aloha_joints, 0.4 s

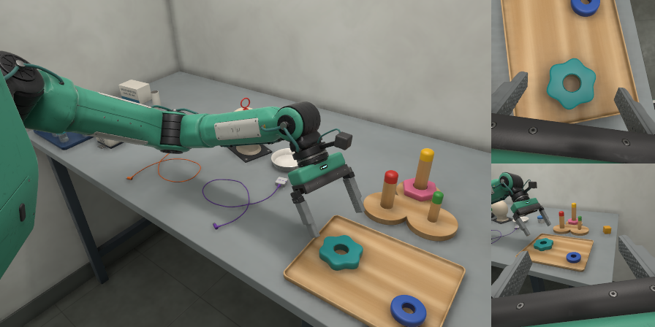R joints 24 27 2 98 -79 71 -63, 642 -242 229, 40 91 -7, 91 -38 17, 110. L joints 43 38 -38 97 -112 75 -22, 665 184 90, 31 -50 -81, -85 -52 -1, 110. Torso joints 616. Camera 508 -400 610, -2 84 -54, 100 -2 -7
[0.753, 0.661, -0.671, 1.696, -1.956, 1.311, -0.377, 1.00, 0.426, 0.480, 0.038, 1.716, -1.386, 1.237, -1.105, 1.00, 0.616]

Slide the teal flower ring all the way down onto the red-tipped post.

[0.743, 0.657, -0.676, 1.690, -1.964, 1.298, -0.383, 1.00, 0.426, 0.480, 0.038, 1.715, -1.386, 1.237, -1.105, 1.00, 0.616]
